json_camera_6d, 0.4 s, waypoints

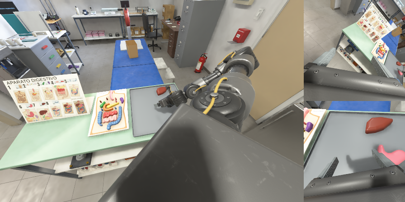R 71 4 751, -37 9 93, 82 -44 37, 103. L -526 332 72, -36 -10 93, 71 -67 20, 110. Base. Head -50 49. Camera 1487, 0 -66 -75
{"right": {"position": [0.071, 0.004, 0.751], "rotation": [-0.435, -0.896, -0.091, 0.821, -0.436, 0.368], "gripper": 0.103}, "left": {"position": [-0.526, 0.332, 0.072], "rotation": [-0.605, -0.733, -0.311, 0.711, -0.673, 0.203], "gripper": 0.110}, "base": [0.000, 0.000, 0.000], "head": [-0.875, 0.849]}

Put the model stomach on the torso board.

{"right": {"position": [0.187, -0.039, 0.796], "rotation": [-0.432, -0.854, -0.291, 0.720, -0.521, 0.458], "gripper": 0.103}, "left": {"position": [-0.527, 0.332, 0.072], "rotation": [-0.605, -0.733, -0.311, 0.710, -0.674, 0.204], "gripper": 0.110}, "base": [0.000, 0.000, 0.000], "head": [-0.875, 0.849]}
